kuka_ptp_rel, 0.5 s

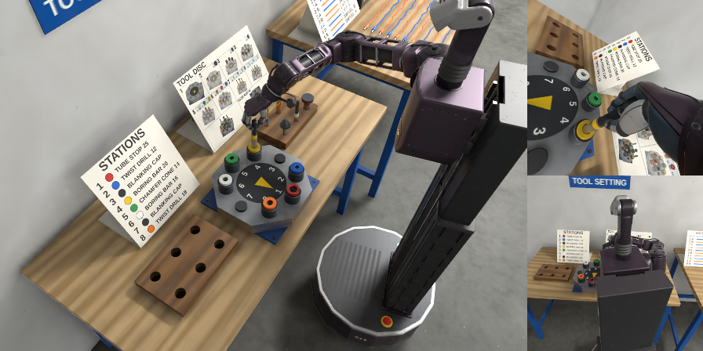R joints 69 31 -76 96 54 -58 29, 557 -5 992, 5 3 -100, 79 61 6, 9, tips 12 29 104, 20 51 105, 5 50 105, -9 36 47, -18 35 42. Torso joints 736. Base. Camera 220 920 1997, 19 -58 -79, -95 -32 1

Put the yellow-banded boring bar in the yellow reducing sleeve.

PTP_REL {A1 -1.33, A2 -0.12, A3 -0.48, A4 -0.89, A5 -1.12, A6 1.46, A7 -0.24}
GRIP(0.0)
